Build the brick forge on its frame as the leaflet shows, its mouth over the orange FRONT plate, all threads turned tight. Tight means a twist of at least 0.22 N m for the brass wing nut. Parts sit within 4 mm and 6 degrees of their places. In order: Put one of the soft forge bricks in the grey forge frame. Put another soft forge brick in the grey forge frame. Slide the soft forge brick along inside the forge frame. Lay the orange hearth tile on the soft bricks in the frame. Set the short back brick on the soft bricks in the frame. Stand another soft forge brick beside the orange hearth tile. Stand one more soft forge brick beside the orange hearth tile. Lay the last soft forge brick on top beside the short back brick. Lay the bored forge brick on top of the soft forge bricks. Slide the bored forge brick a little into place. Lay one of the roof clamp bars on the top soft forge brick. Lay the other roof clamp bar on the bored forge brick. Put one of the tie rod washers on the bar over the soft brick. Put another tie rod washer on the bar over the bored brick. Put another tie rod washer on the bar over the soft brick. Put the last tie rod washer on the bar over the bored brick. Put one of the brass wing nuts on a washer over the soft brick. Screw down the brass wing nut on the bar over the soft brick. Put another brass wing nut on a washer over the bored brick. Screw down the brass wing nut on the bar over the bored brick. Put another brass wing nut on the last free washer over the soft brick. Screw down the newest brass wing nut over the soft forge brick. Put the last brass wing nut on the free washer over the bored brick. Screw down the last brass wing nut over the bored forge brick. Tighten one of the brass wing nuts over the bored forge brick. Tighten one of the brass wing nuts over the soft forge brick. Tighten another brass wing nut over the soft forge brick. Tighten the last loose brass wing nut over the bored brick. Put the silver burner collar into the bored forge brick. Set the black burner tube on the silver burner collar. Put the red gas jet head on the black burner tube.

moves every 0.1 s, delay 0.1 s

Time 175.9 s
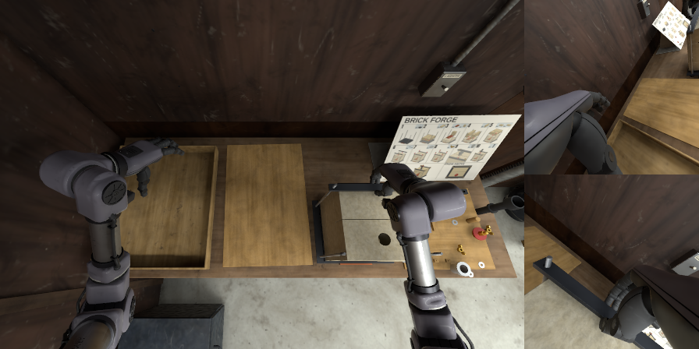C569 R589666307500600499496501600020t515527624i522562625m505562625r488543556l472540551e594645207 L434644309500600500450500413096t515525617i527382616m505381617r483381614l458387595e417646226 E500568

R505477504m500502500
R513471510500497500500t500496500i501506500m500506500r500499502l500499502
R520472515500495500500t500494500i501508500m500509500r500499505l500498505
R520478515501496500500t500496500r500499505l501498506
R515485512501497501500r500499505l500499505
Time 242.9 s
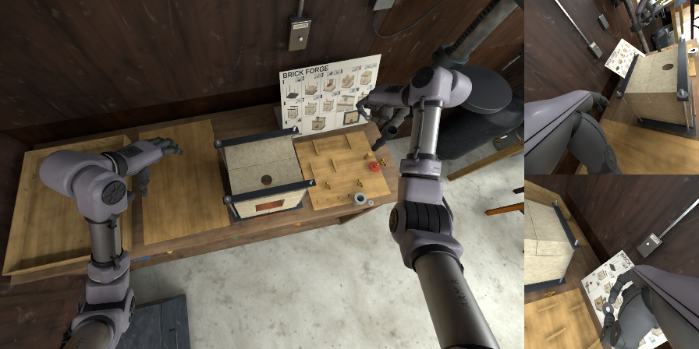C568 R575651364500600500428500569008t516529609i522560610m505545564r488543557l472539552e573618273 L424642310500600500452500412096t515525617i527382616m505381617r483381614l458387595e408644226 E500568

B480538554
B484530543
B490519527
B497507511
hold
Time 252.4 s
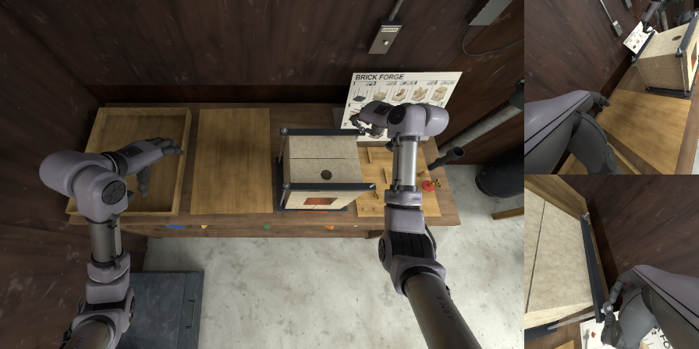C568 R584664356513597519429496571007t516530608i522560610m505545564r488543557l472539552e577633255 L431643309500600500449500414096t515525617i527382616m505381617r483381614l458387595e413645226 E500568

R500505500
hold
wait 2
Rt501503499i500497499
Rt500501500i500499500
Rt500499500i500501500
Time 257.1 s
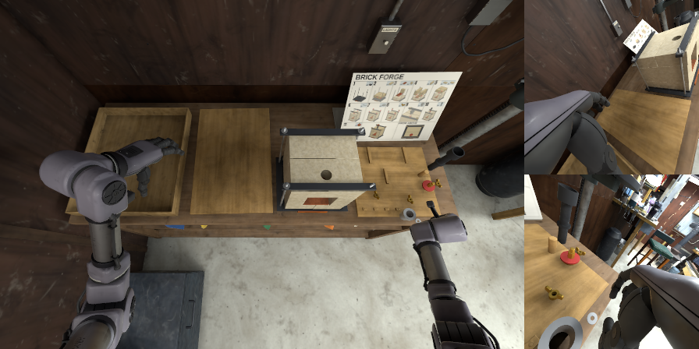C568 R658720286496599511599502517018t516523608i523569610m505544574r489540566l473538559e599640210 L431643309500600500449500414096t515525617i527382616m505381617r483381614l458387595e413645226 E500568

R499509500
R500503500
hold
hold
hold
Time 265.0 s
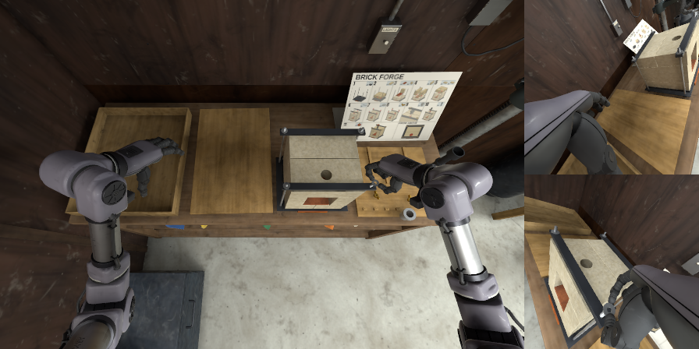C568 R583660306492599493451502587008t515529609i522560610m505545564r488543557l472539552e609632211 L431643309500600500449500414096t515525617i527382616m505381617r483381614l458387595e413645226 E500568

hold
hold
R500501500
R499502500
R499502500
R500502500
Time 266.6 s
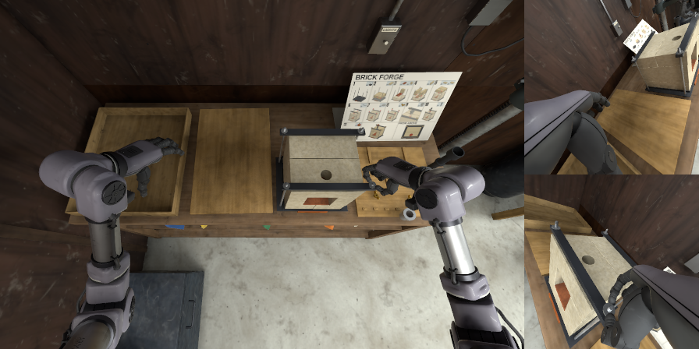C568 R583664306492599493451502587008t515529609i522560610m505545564r488543557l472539552e606634210 L431643309500600500449500414096t515525617i527382616m505381617r483381614l458387595e413645226 E500568

R500506500
hold
hold
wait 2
R500500500t501503498
R500501500t500501499i500498499
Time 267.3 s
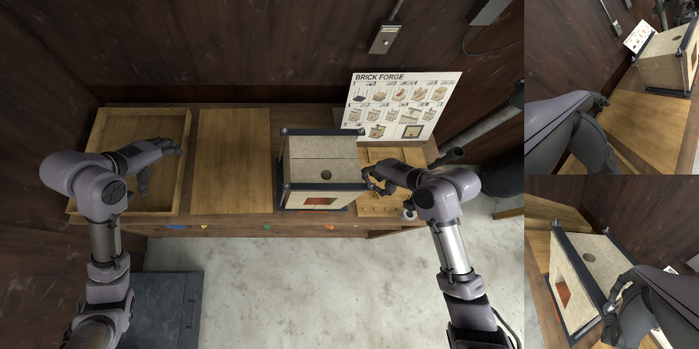C568 R583666306492599493451502587008t516530609i522560611m505545564r488543557l472539552e605635210 L431643309500600500449500414096t515525617i527382616m505381617r483381614l458387595e413645226 E500568

Rt500499500i500501500
R500499500
Rt500499500i500502500
R500497500t500497500i500505500m500499503r500499503l500499502
R500491500t500494500i501507499m500500506r500499505l500499504
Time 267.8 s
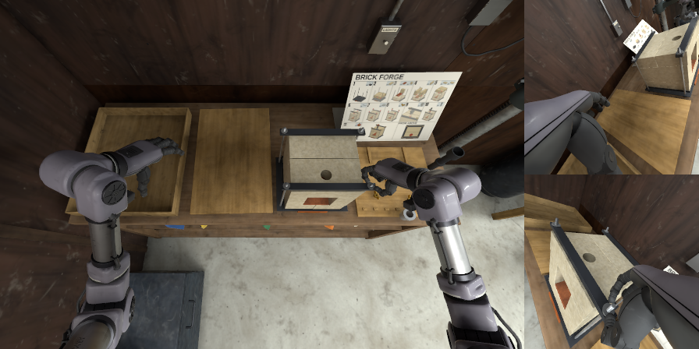C568 R583666306492599493451502587009t515529608i522561611m505545564r488543557l472539552e605635210 L431643309500600500449500414096t515525617i527382616m505381617r483381614l458387595e413645226 E500568

R500484500t500493501i501508499m500500506r500499505l500499505
R500483500t500496500i500505499m500500506r500499505l500499505
R500486500t500499500m500499505r500499504
R500492500r500499503
Rl500500501
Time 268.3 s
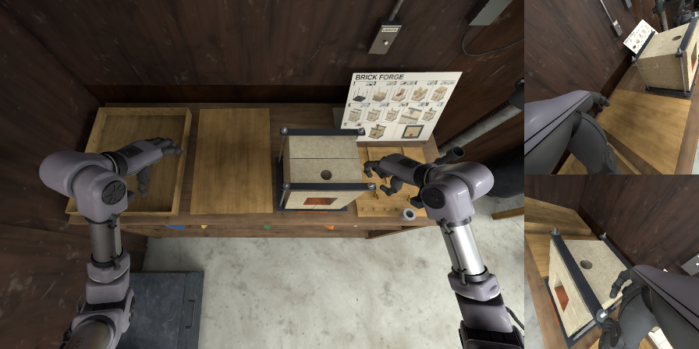C568 R583659306492599493451502587019t515523609i523570609m505544573r489541565l473538559e609632211 L431643309500600500449500414096t515525617i527382616m505381617r483381614l458387595e413645226 E500568

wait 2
Rt500500501i500501502
Rt500495507i501508510
Rt499482515i501521516
Rt500474514i502528513
Rt500471507i502523505
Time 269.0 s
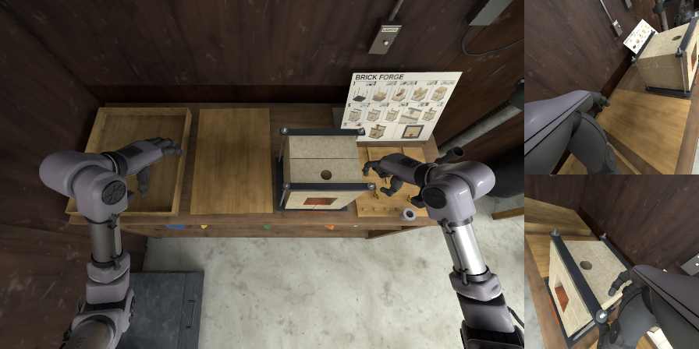C568 R583659306492599493451502587037t515512620i524585624m505543574r489540566l473538559e610631211 L431643309500600500449500414096t515525617i527382616m505381617r483381614l458387595e413645226 E500568

hold
Ri500505499
Rt500497499i500503499
hold
hold
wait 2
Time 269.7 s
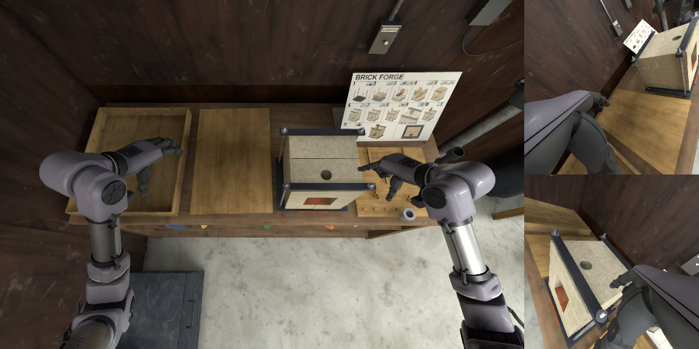C568 R583659306492599493451502587070t515488623i526602625m505543574r489540566l473538559e610631211 L431643309500600500449500414096t515525617i527382616m505381617r483381614l458387595e413645226 E500568

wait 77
R503488501500498500500t500508501i500497500
R507478502501495500500t500512501i499494500
R515483505502491499500t500514501i499492500
R521494506503488499500t500512500i499493499
R520499506503489499500t500511500i499493499
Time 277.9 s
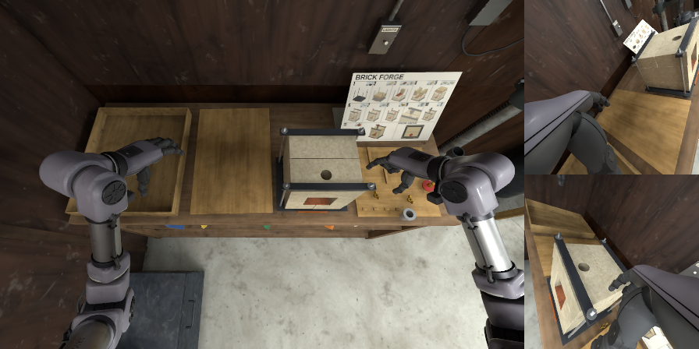C568 R587652307494600495443501582053t515501624i525594626m505543574r489540566l473538559e617624213 L431643309500600500449500414096t515525617i527382616m505381617r483381614l458387595e413645226 E500568

R515501504503492499500t500511500i499491500
R507501502t500511500i499490500
Rt500512500i499489500
Rt500510500i499489500
Rt500508500i499489500
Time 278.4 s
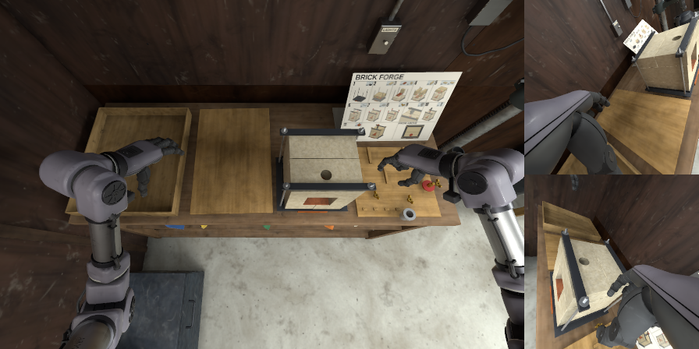C568 R593652309495600497435499576029t515518624i523580626m505543574r489540566l473538559e621619214 L431643309500600500449500414096t515525617i527382616m505381617r483381614l458387595e413645226 E500568

Rt500506500i499489500
Rt500507500i499489500 B506495507
Rt500508500i500494500 B517487522
Rt500503500i500494500 B529479537
Rt500503500 B536473546
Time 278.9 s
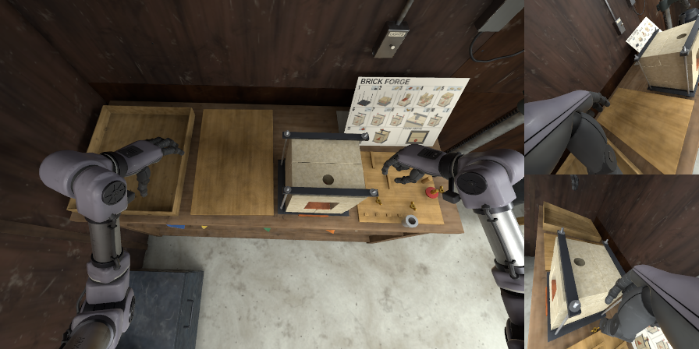C569 R596653314495600497434499575010t515528624i522565626m505543574r489540566l473538559e625619216 L434643312500600500450500413096t515525617i527382616m505381617r483381614l458387595e417645229 E500568

Ri500496499 B537473546
Rt500507499i499493498m500500498r500500498l500500498 B529479536
Rt500501500i500500499m500500501r500500501l500500501 B517487521
Rt500501500i500499500m500500501r500500501l500500501
Ri500504501m500500501l500500501
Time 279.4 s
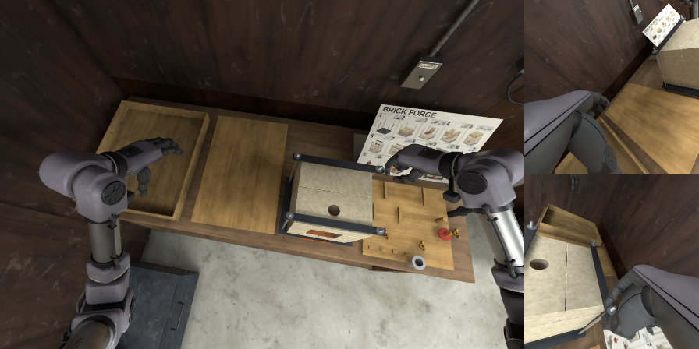C569 R596652313495600497434499575004t515532624i522559624m505543574r489540565l473538559e626619218 L434643310500600500451500413096t515525617i527382616m505381617r483381614l458387595e417645226 E500568

Rt500499500i500502501
hold
hold
hold
R513509503501497500500
R526518507502493499500
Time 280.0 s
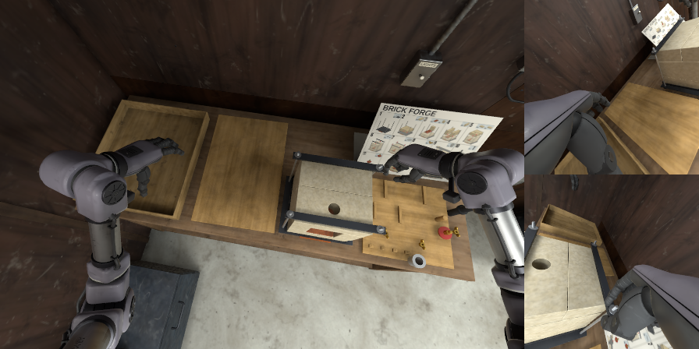C569 R595652313495600497434499575006t515531624i522562626m505543574r489540566l473538559e626619218 L434643310500600500451500413096t515525617i527382616m505381617r483381614l458387595e417645227 E500568

R536524510503491499500
R539529510503490499500
R533537508503491499500
R521545506502493499500
R505551501501496499500
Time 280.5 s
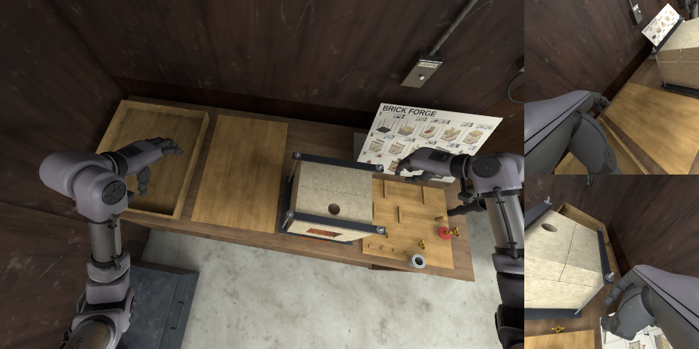C569 R613667318496600501423496563006t515531624i522562626m505543574r489540566l473538559e623621224 L434643310500600500451500413096t515525617i527382616m505381617r483381614l458387595e417645227 E500568

R492552498
R487553497
R486553498
R487553498
R488550497
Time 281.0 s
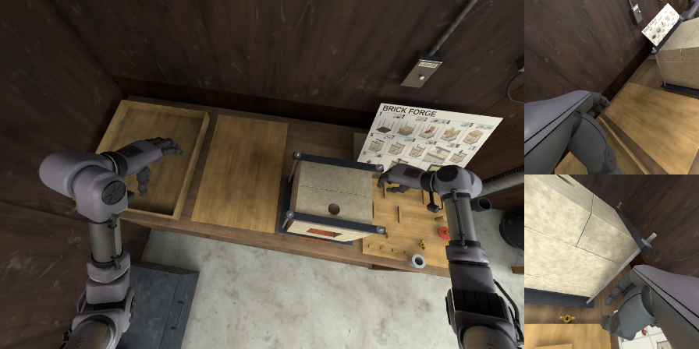C569 R610696317496600502420496560006t515531624i522562626m505543574r489540566l473538559e609633229 L434643310499600500451500413096t515525617i527382616m505381617r483381614l458387595e417645227 E500568

R489544497
R491533498
R495520499
R498509500
R500503500
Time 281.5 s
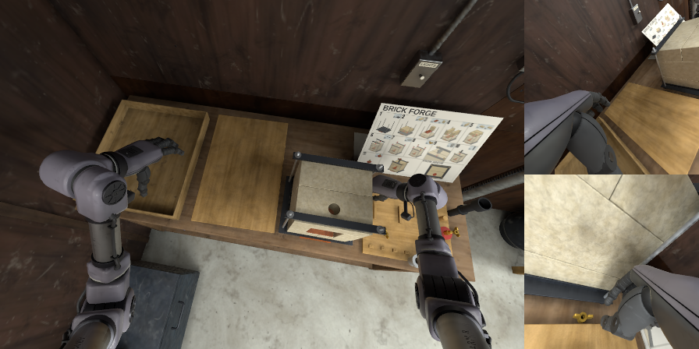C569 R605716316497600502420496560006t515531624i522562626m505543574r489540566l473538559e598637235 L434643310500600500451500413096t515525617i527382616m505381617r483381614l458387595e417645227 E500568

hold
R500500500
hold
R500502499
R498510497
R496519495
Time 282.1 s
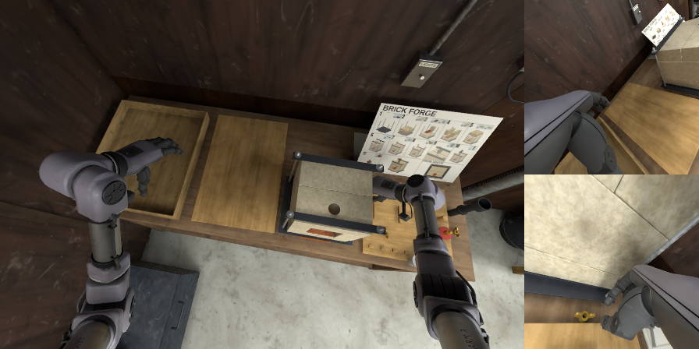C569 R605718316497600502420496560006t515531624i522562626m505543574r489540566l473538559e598637236 L434643310500600500451500413096t515525617i527382616m505381617r483381614l458387595e417645227 E500568

R496522496
R498520498
R500511500
R500504500
hold
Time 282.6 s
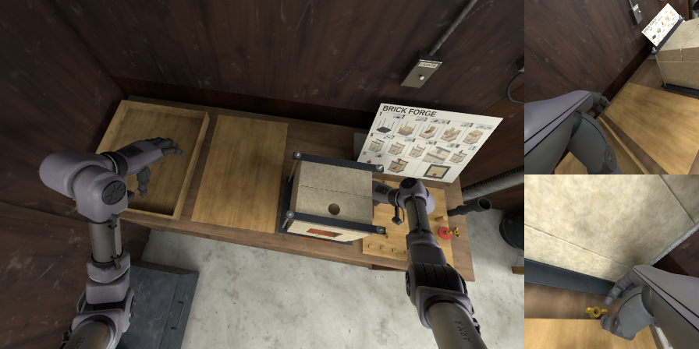C569 R604727314497600502421496561006t516531624i522562626m505543574r489540566l473538559e595637241 L434643310500600500451500413096t515525617i527382616m505381617r483381614l458387595e417645227 E500568

Rt499500501i500498500
Rt499503501i499495500
Rt499504500
Rt499505500i499494500
Rt499506500i499494500
Ri499494500
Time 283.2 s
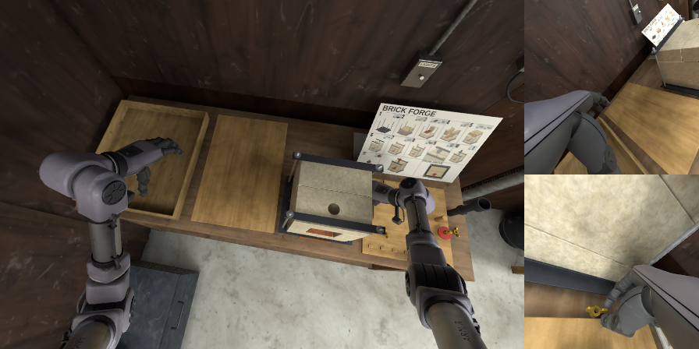C569 R604727314497600502420497561002t516533625i521557626m505543574r489540566l473538559e595637241 L434643310500600500451500413096t515525617i527382616m505381617r483381614l458387595e417645227 E500568

Rt499507499i499495499
Rt499508499
Rt500507498i500495498
Rt500511496i499491496m500500497r500500498l500500498
Rt501514495i499487495r500500497
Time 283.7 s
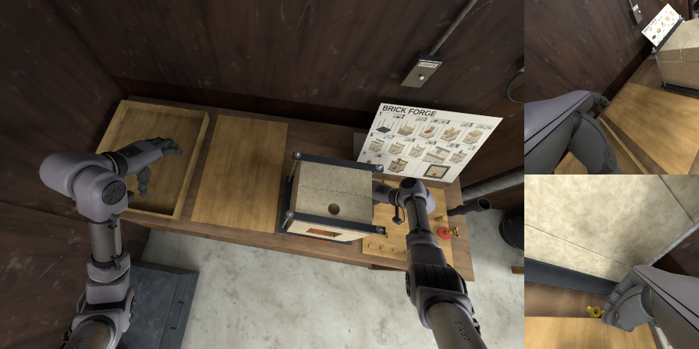C569 R605727314498600502420497560000t515537626i521552626m505543574r489540566l473538559e595637241 L434643310500600500451500413096t515525617i527382616m505381617r483381614l458387595e417645227 E500568

Rm500500497l500500497
Rm500500497r500500497
Rm500500497r500500497l500500498
Rm500500497l500500498
R498502499m500500497r500500497l500500498
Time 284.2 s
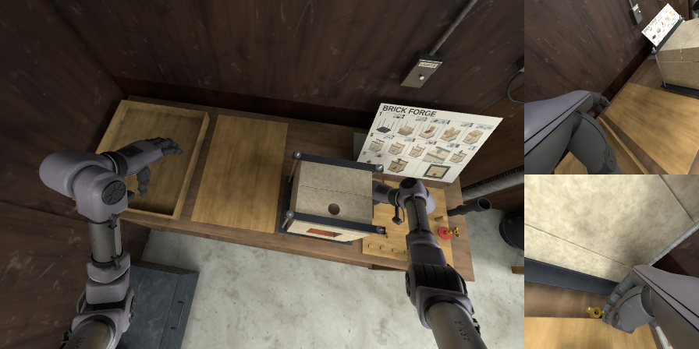C569 R604727314497600502420497561000t515537625i521550625m505544569r489540562l473538556e595637241 L434643310500600500451500413096t515525617i527382616m505381617r483381614l458387595e417645227 E500568

R498498499
R498494500t503513495m500500497r500501497l500501498
R500486500
R501481500t504512496m500500497r500501498l500501498
R501486499
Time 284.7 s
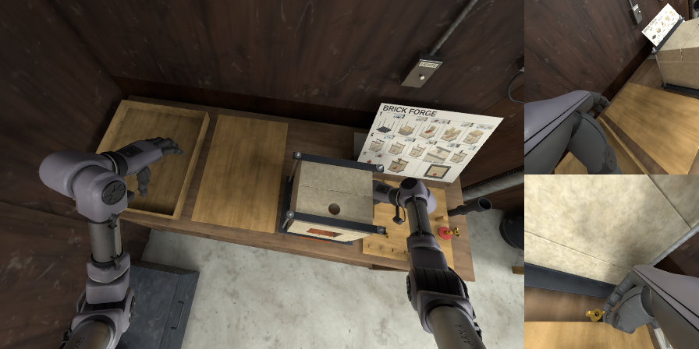C569 R604724314497600502420496560000t514538624i521550626m505544565r488541558l473538553e596638237 L434643310500600500451500413096t515525617i527382616m505381617r483381614l458387595e417645227 E500568

hold
Rm500501499r500501499l500501499
hold
hold
R503499488500504500500
R507498475500508500500
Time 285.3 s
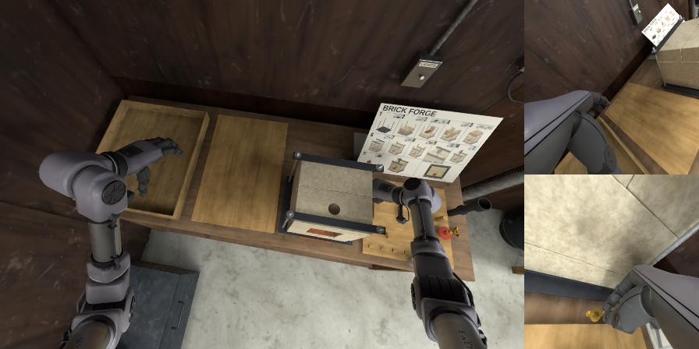C569 R604720314497600502420496561000t514538624i521550626m505545563r488542556l472540551e597638234 L434643310500600500451500413096t515525617i527382616m505381617r483381614l458387595e417645227 E500568

R510501464500512500500
R509502464500514500500
R507503469500512500500
R506504478501508500500
R503505488501505501500
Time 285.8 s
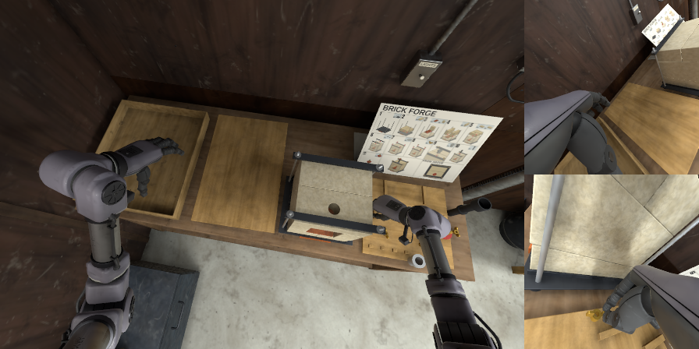C569 R609720298498600502435497576000t514538624i521550626m505545563r488542556l472540551e605638211 L434643309500600500451500413096t515525617i527382616m505381617r483381614l458387595e417645227 E500568

R502507494
R500508498t505513496i499488495r500501500
R500507500
R500504500
Rt503509497i499491496
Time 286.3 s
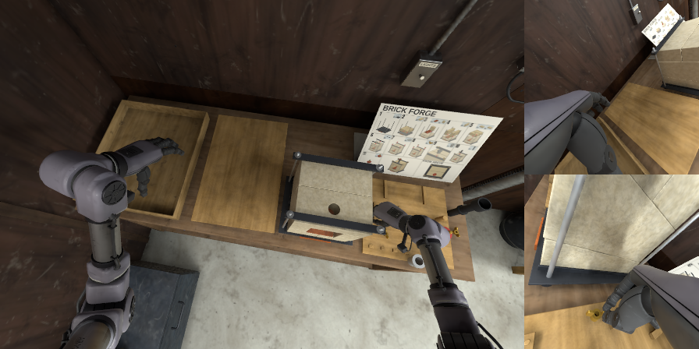C569 R609724294497600503438496578000t515538624i521550626m505545563r488543556l472540551e605638208 L434643310500600500451500413096t515525617i527382616m505381617r483381614l458387595e417645227 E500568

Rt501503499i500497499
Rt500499500i500501500
hold
Rt500499500i500501500
Ri500501500
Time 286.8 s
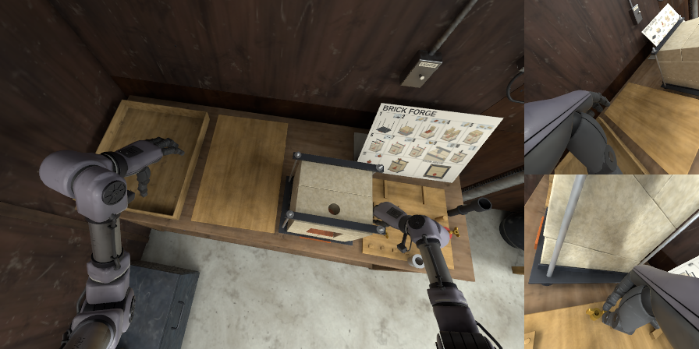C569 R609724294497600503438496578000t514536625i521552626m505545563r488543556l472540551e605638208 L434643310500600500451500413096t515525617i527382616m505381617r483381614l458387595e417645227 E500568

Rt500497500i500503500
Rt501493500i501508500m500499503r500498503l500499502
Rt501491500i501511500m500499507r500499505l500499504
Rt500490500i501512500m500499509r500499505l501498505
Rt500494500i501509500r500499505l500499505
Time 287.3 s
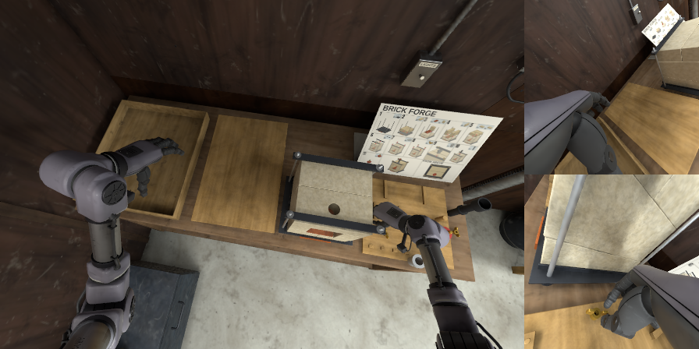C569 R609724294497600503438496578006t515530625i521559626m505544566r488542559l473539553e605638208 L434643310500600500451500413096t515525617i527382616m505381617r483381614l458387595e417645227 E500568

Rt500498500m500500505r500499504l500499504
Ri500502500r500498504l500500503
hold
hold
Rr500500501
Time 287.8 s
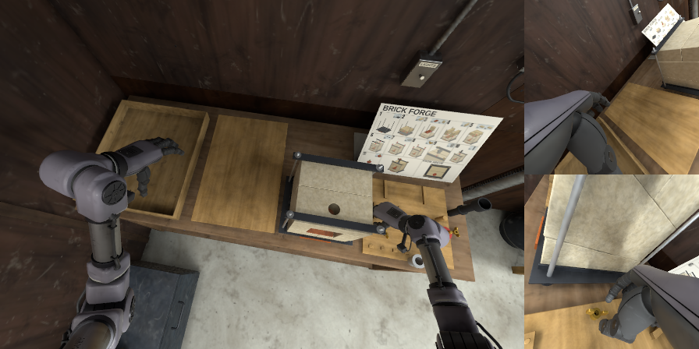C569 R609724294497600503438496578015t515525625i522568626m505543574r489540566l473538559e605638208 L434643310500600500451500413096t515525617i527382616m505381617r483381614l458387595e417645227 E500568

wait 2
R499500497500496499500
R498501495500492499500
R498501493499490500500
R498501493500489501500
R499504495500492500500
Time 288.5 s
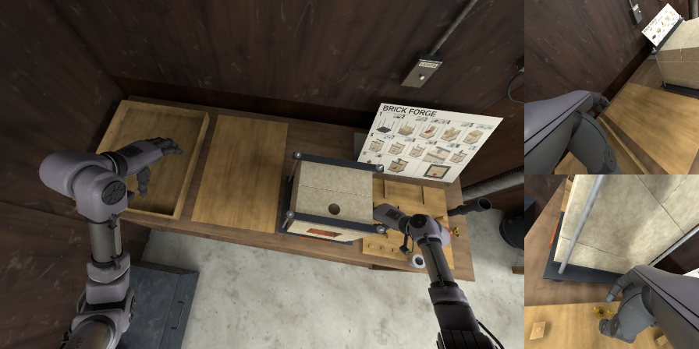C569 R609725292498600503429497570015t515525625i522568626m505543574r489540566l473538559e605638209 L434643310500600500451500413096t515525617i527382616m505381617r483381614l458387595e417645227 E500568

R499507498500496500500
hold
hold
R500500499
Rt500505500i500496500
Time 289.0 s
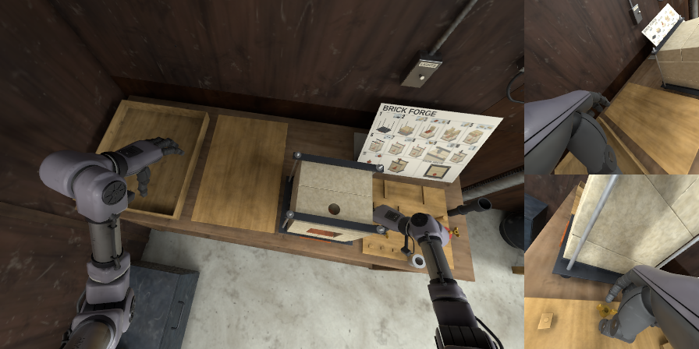C569 R608726291497600503425496566015t515525625i522568626m505543574r489540566l473538559e605638211 L434643310500600500451500413096t515525617i527382616m505381617r483381614l458387595e417645227 E500568

Rt500506500i500495500
Rt500506500i500495500
Rt500505500i500494500
Rt500505500i500495500
Rt500505500i500494500
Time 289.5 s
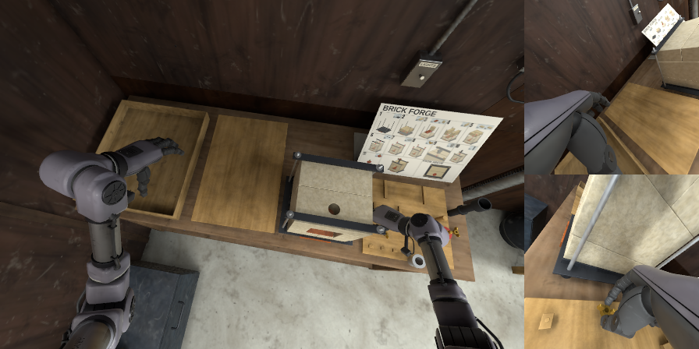C569 R608726291497600503425496566005t515532625i522561626m505543574r489540566l473538559e605638210 L434643310500600500451500413096t515525617i527382616m505381617r483381614l458387595e417645227 E500568

Rt501504499i500496499
Rt501508497i499492497m500500498r500500498l500500499
Rt501512496i499489495m500500497r500500497l500500497
Rm500500497
Rt502513496i499488496m500500497r500500497
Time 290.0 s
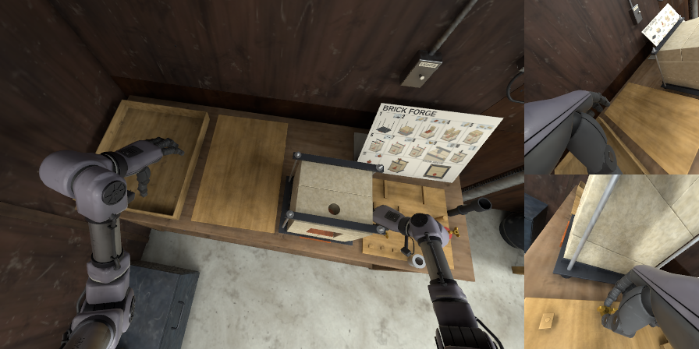C569 R608726291497600503425496566002t514534624i522559625m505543572r489540564l473538557e605638210 L434643310500600500451500413096t515525617i527382616m505381617r483381614l458387595e417645227 E500568

Rt504512496m500500497r500500497l500500498
Rm500500497l500500498
Rm500500497r500500497l500500498
Rm500500497l500501498
R500498500m500500497r500501497l500501498
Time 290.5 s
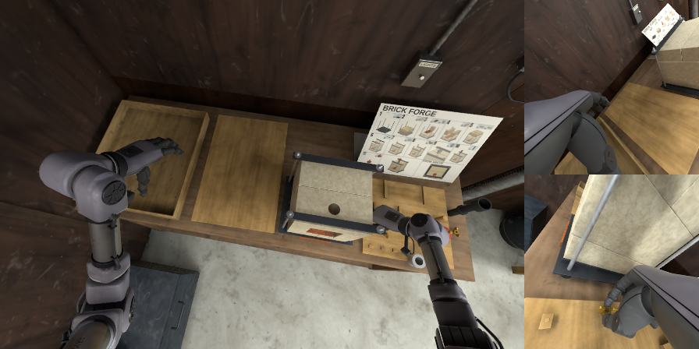C569 R608726291497600503425496566002t514534624i522560626m505543567r489540560l473538554e605638210 L434643310500600500451500413096t515525617i527382616m505381617r483381614l458387595e417645227 E500568

R500495500
R501486500m500501498r500501498l500501498
R500475501
R499464502500501500500
R498455503499502500500m500501499r500501499l500501499
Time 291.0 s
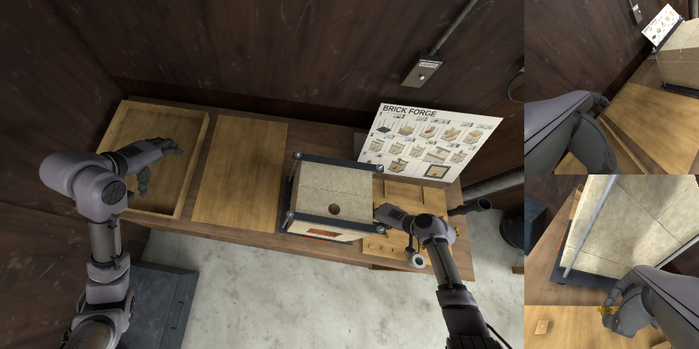C569 R608718291498600503425496566002t514534624i522559626m505544564r488541557l472539552e608636207 L434643310500600500451500413096t515525617i527382616m505381617r483381614l458387595e417645227 E500568

R496450505499504500500
R494449508500506501500
R492449509501507501500
R491452511500508500500
R489452514500510501500
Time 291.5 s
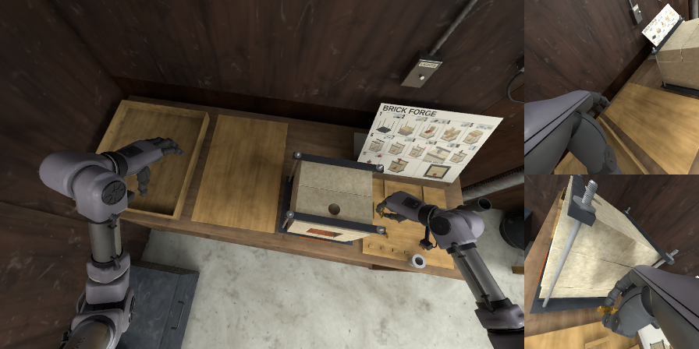C569 R605691295498600503432497574003t514534624i522559626m505545563r488542556l472540551e622623199 L434643310500600500451500413096t515525617i527382616m505381617r483381614l458387595e417645227 E500568

R488453516500511501500
R486454517500513500500
R484455519500514500500
R484456519500515500500
R484455520500515501500
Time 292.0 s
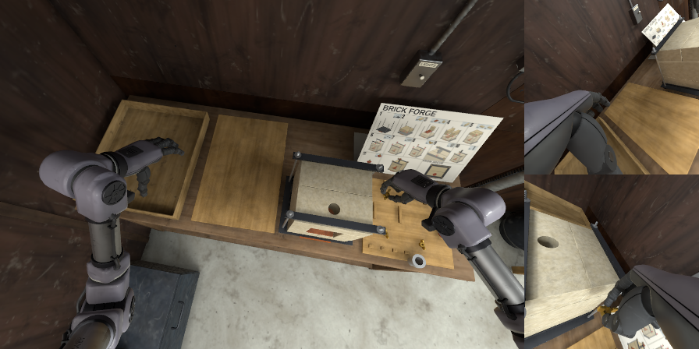C569 R598665304499600503451497587003t514534624i522559626m505545563r488542556l472540551e629615202 L434643310500600500451500413096t515525617i527382616m505381617r483381614l458387595e417645227 E500568

R484455520500515501500t505511497i499487495r500501500
R484456521500515500500
R483464521500515499500
R483477522500516499500
R486497516500512500500
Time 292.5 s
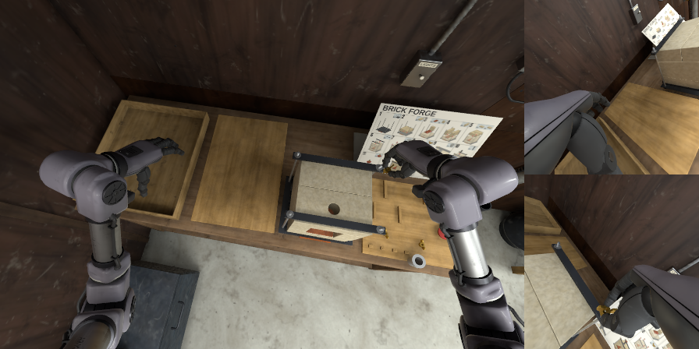C569 R589642315499600504479496598004t516533624i521559626m505545563r488543556l472540551e614631217 L434643310499600500451500413096t515525617i527382616m505381617r483381614l458387595e417645227 E500568

R491515508500506500500
R497519502499502499500t502512497
hold
hold
R500501500
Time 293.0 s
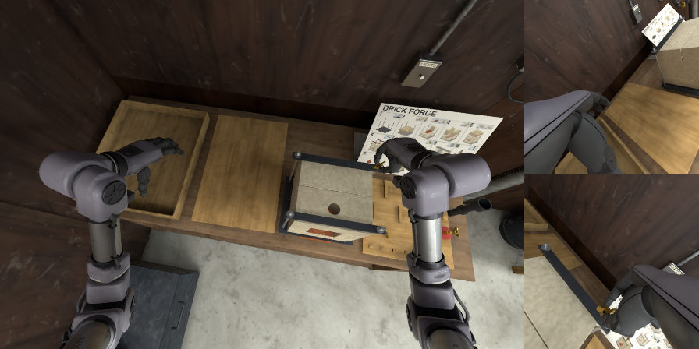C569 R586647318500600503488497599004t515533625i521559625m505545563r488543556l472540551e595642224 L434643310500600500451500413096t515525617i527382616m505381617r483381614l458387595e417645227 E500568

R500501500
B501503499
B504510496
B508521493
B512532489
